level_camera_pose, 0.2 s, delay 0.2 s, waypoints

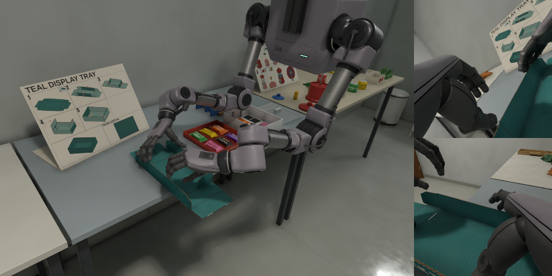R -104 572 875, 36 83 -42, -68 -7 -73, 96, tips 15 -38 106, 29 132 105, 5 133 106, -19 133 102, -45 127 78. L -51 519 701, -59 80 10, 79 60 -13, 38, tips 15 -21 125, 23 -73 125, 5 -73 125, -13 -74 122, -34 -74 109. Base. Camera 1378, 3 49 87, 100 -6 0
R474643469536583458432493427096t500500500i500500500m500500500r500500500l500500500 L487630425441580510579560487038t500500500i500500500m500500500r500500500l500500500 B500500500

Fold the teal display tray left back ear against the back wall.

R474643469537583459432493427096t499499498i499500501r500499500l499501497 L484631415439579500579561500037i501499500r500499500
